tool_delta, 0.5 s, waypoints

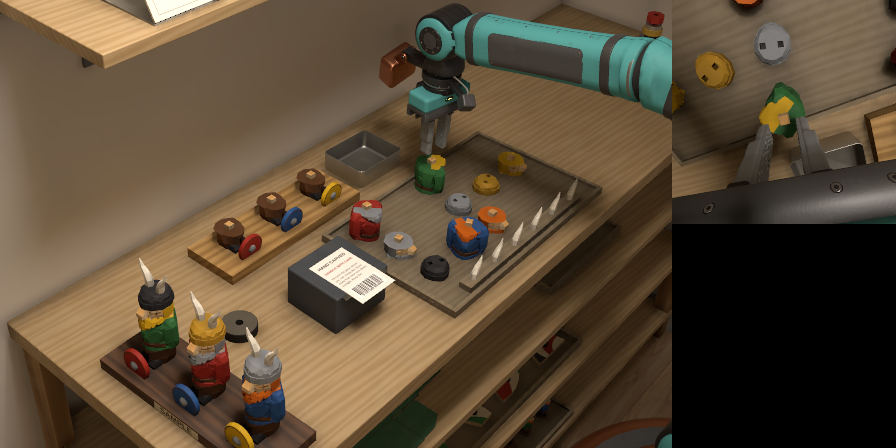R 210 939 1467, 0 100 0, -77 0 -64, 27. Base. Camera 1043, 2 61 79, 100 -3 0

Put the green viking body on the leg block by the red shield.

R500501526 B500500500
